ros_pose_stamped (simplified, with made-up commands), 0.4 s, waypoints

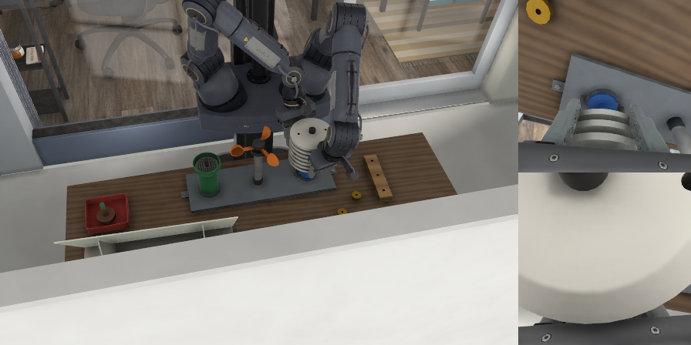R 353 60 92, 29 10 -95, 29 -96 -1, 56. L 483 100 92, -30 -9 -95, 30 -95 0, 56. Base. Camera 1418 -252 1262, -63 11 -77, 16 99 1
right_pose: {position: {x: 0.3525, y: 0.0601, z: 0.0916}, orientation: {x: -0.977, y: -0.147, z: -0.152, w: 0.026}}
right_gripper: {position: 0.0558}
left_pose: {position: {x: 0.4828, y: 0.0998, z: 0.0918}, orientation: {x: 0.976, y: 0.149, z: -0.155, w: 0.022}}
left_gripper: {position: 0.0557}
base: {forward: 0.0000, left: 0.0000, turn_left: 0.000}

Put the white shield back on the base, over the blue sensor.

right_pose: {position: {x: 0.3592, y: 0.0627, z: 0.0881}, orientation: {x: -0.975, y: -0.147, z: -0.165, w: 0.030}}
right_gripper: {position: 0.0554}
left_pose: {position: {x: 0.4752, y: 0.0958, z: 0.0847}, orientation: {x: 0.974, y: 0.149, z: -0.170, w: 0.024}}
left_gripper: {position: 0.0553}
base: {forward: -0.0001, left: -0.0001, turn_left: 0.000}
